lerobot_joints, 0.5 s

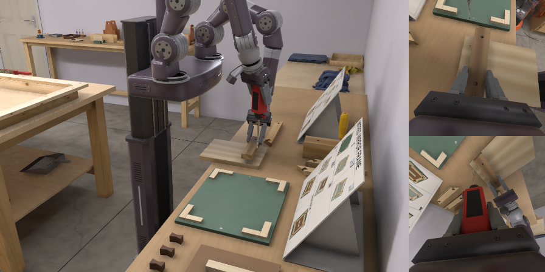R joints -2 19 5 139 -100 -20 45, 366 -101 276, 20 35 -91, -87 50 0, 46. L joints -7 44 54 89 105 42 -10, 326 13 62, 0 -65 -76, -100 0 0, 39. Torso joints 885. Base. Camera 624 -1317 659, -33 86 -39, 93 36 0
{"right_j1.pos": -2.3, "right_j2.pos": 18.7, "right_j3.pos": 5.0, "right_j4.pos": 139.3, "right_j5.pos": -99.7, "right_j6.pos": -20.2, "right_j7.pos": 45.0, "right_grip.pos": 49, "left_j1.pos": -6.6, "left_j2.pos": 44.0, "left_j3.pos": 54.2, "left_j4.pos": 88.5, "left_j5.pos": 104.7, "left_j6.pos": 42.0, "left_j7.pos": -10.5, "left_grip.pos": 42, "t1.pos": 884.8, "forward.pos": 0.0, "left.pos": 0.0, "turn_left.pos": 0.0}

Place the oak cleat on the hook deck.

{"right_j1.pos": -6.8, "right_j2.pos": 17.9, "right_j3.pos": 13.9, "right_j4.pos": 135.5, "right_j5.pos": -83.3, "right_j6.pos": -18.9, "right_j7.pos": 32.2, "right_grip.pos": 38, "left_j1.pos": -4.8, "left_j2.pos": 49.8, "left_j3.pos": 50.3, "left_j4.pos": 83.6, "left_j5.pos": 99.8, "left_j6.pos": 41.6, "left_j7.pos": -6.3, "left_grip.pos": 0, "t1.pos": 884.9, "forward.pos": 0.0, "left.pos": 0.0, "turn_left.pos": 0.0}
